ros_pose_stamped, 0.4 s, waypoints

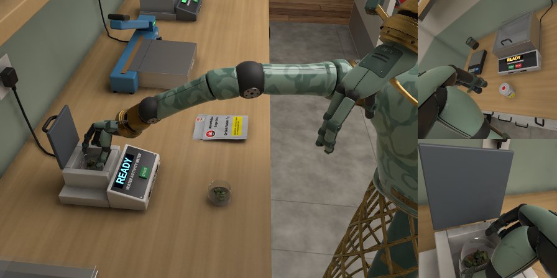R 535 -535 87, 59 0 -81, 0 -100 1, 37, tips 14 6 104, 13 72 106, 5 38 53. L 347 -46 386, 0 0 -100, -100 0 0, 81, tips 13 10 103, 18 -89 104, 3 -89 105. Camera 755 163 720, -48 -59 -65, -78 63 1
right_pose: {position: {x: 0.5349, y: -0.5354, z: 0.0866}, orientation: {x: 0.951, y: 0.002, z: 0.308, w: 0.002}}
right_gripper: {position: 0.0366}
right_thumb: {thumb_x: 0.0136, thumb_y: 0.0058, thumb_z: 0.1044}
right_index: {index_x: 0.0128, index_y: 0.0722, index_z: 0.1055}
right_middle: {middle_x: 0.0052, middle_y: 0.0377, middle_z: 0.0529}
left_pose: {position: {x: 0.3468, y: -0.0464, z: 0.3863}, orientation: {x: -0.707, y: 0.707, z: 0.002, w: 0.000}}
left_gripper: {position: 0.0806}
left_thumb: {thumb_x: 0.0127, thumb_y: 0.0103, thumb_z: 0.1033}
left_index: {index_x: 0.0178, index_y: -0.0890, index_z: 0.1043}
left_middle: {middle_x: 0.0035, middle_y: -0.0895, middle_z: 0.1053}

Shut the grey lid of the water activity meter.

right_pose: {position: {x: 0.5178, y: -0.5183, z: 0.1215}, orientation: {x: 0.955, y: 0.045, z: 0.292, w: 0.030}}
right_gripper: {position: 0.0365}
right_thumb: {thumb_x: 0.0126, thumb_y: 0.0058, thumb_z: 0.1044}
right_index: {index_x: 0.0128, index_y: 0.0726, index_z: 0.1055}
right_middle: {middle_x: 0.0052, middle_y: 0.0367, middle_z: 0.0612}
left_pose: {position: {x: 0.3463, y: -0.0459, z: 0.3864}, orientation: {x: -0.707, y: 0.707, z: 0.001, w: 0.000}}
